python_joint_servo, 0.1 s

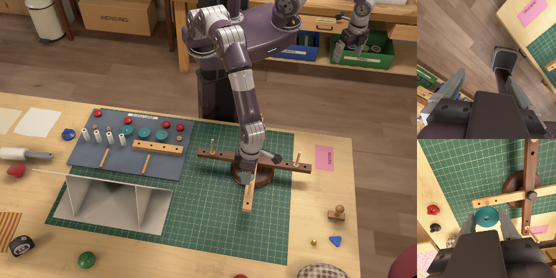R joints 7 54 12 66 0 48 119, 566 -255 220, -1 0 -100, -81 58 1, 53. L joints 35 13 8 134 0 25 -35, 285 345 313, 0 0 -100, 0 -100 0, 94. Torso joints 938. Base. Camera 1168 -665 1311, -57 25 -78, 42 91 -1
right.servo_j([0.129, 0.946, 0.213, 1.158, -0.006, 0.832, 2.069])
right.gripper.move(0.053)
left.servo_j([0.609, 0.236, 0.137, 2.335, -0.001, 0.434, -0.609])
left.gripper.move(0.094)
torso.move(0.938)
base.move(0.000, 0.000, 0.000)

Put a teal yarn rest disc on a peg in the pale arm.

right.servo_j([0.119, 0.976, 0.210, 1.134, -0.006, 0.830, 2.078])
right.gripper.move(0.046)
